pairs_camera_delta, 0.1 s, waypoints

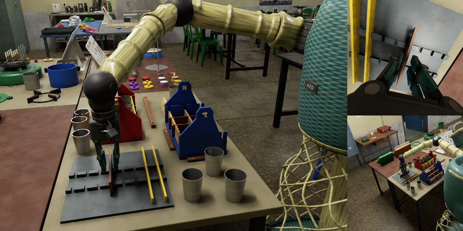R -189 137 844, 1 91 41, -98 9 -17, 22. Base. Camera 1337, -1 -91 -41

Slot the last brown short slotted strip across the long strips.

position x=+0 y=+8 z=+4 rotation rx=-0.2 ry=-0.1 rz=+0.4 grip=-1 | base forward=+0 left=+0 turn_left=+0.0
